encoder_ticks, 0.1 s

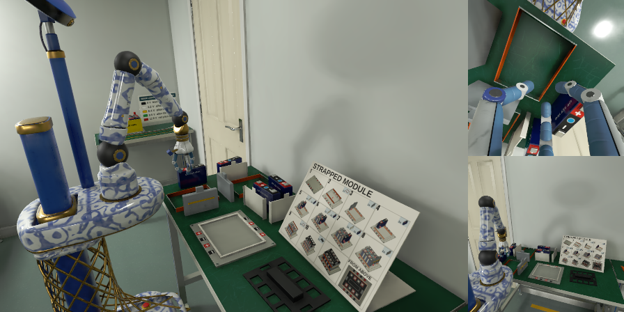R joints -23 15 0 131 -1 34 -68, 367 127 137, 0 -1 -100, -2 100 -1, 39, tips 0 -31 147, 23 13 147, -22 13 147. Torso joints 580. Base. Camera 33 -1170 665, 39 86 -34, 90 -43 -6
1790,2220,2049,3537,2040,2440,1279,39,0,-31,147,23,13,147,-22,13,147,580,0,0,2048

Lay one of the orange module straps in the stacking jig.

1755,2314,2057,3526,2031,2358,1324,25,0,-27,146,17,10,145,-16,10,145,580,0,0,2048
